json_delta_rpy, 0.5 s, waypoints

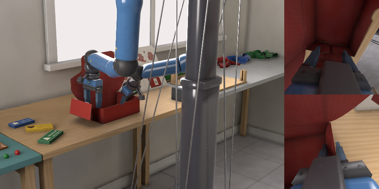R 438 -103 39, 56 -15 -81, 2 -98 19, 29. L 414 134 86, 1 1 -100, -100 -1 -1, 73. Base. Camera -1090 1334 675, 67 -69 -27, -71 -70 1

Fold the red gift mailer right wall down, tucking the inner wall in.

{"right": {"position": {"x": 1.3, "y": -9.9, "z": -2.0}, "rotation": {"roll": -0.9, "pitch": 0.1, "yaw": -0.5}, "grip": 0.15}, "left": {"position": {"x": 0.6, "y": 0.5, "z": -8.0}, "rotation": {"roll": -0.4, "pitch": -0.3, "yaw": 0.1}, "grip": 0.79}, "base": {"forward": 0.0, "left": -0.3, "turn_left": 0.0}}
